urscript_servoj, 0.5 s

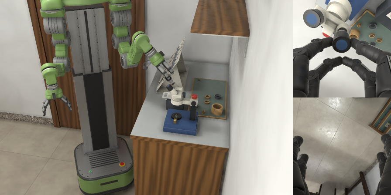R joints 14 -38 69 87 110 160 6, 373 -269 125, 0 0 -100, 0 100 0, 126, tips 18 -74 147, 18 74 147, -18 74 147, -18 -74 147. L joints 5 -10 63 89 86 146 95, 505 366 316, 32 56 -77, -94 10 -32, 24, tips 18 19 147, 18 -21 146, -18 -5 142, -18 6 143. Torso joints 844. Base. Camera 1938 -199 1155, -81 24 -54, 29 96 -1
servoj([0.2408, -0.6712, 1.1986, 1.5128, 1.9163, 2.7860, 0.1044]) # right
rq_move(0) # right
set_thumb([0.018, -0.074, 0.147]) # right
set_index([0.018, 0.074, 0.147]) # right
set_middle([-0.018, 0.074, 0.147]) # right
set_ring([-0.018, -0.074, 0.147]) # right
servoj([0.0818, -0.1774, 1.1046, 1.5461, 1.5065, 2.5546, 1.6543]) # left
rq_move(207) # left
set_thumb([0.018, 0.019, 0.147]) # left
set_index([0.018, -0.021, 0.146]) # left
set_middle([-0.018, -0.005, 0.142]) # left
set_ring([-0.018, 0.006, 0.143]) # left
set_torso([0.844])
set_base([0.000, 0.000, 0.0000])

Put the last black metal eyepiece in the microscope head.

servoj([0.0908, -0.1687, 1.0819, 1.5550, 1.5267, 2.5379, 1.6660]) # left
rq_move(238) # left
set_thumb([0.018, 0.001, 0.140]) # left
set_index([0.018, 0.005, 0.135]) # left
set_middle([-0.018, 0.006, 0.137]) # left
set_ring([-0.018, -0.005, 0.137]) # left
set_base([0.000, 0.000, 0.0003])
